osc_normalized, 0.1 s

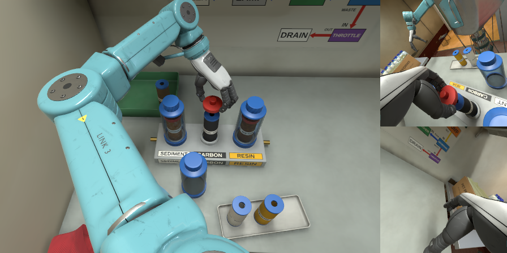R 460 -105 258, 0 0 -100, 100 0 0, 96, tips 15 -12 123, 21 106 124, 4 106 125. L 435 427 216, 0 0 -100, 0 100 0, 45, tips 15 -17 124, 21 -77 125, 4 -76 125. Base. Camera 71 256 671, 48 32 -82, 53 -85 -2

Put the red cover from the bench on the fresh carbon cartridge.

[0.000, 0.000, 0.000, 0.000, 0.000, 0.000, -1.00, 0.000, 0.000, 0.000, 0.000, 0.000, 0.000, 0.000, 0.000, 0.000, 0.000, -0.003, -0.016, 0.029, -0.002, 0.000, 0.37, 0.000, 0.000, 0.000, 0.000, 0.000, 0.000, 0.000, 0.000, 0.000, 0.000, 0.000, 0.000]
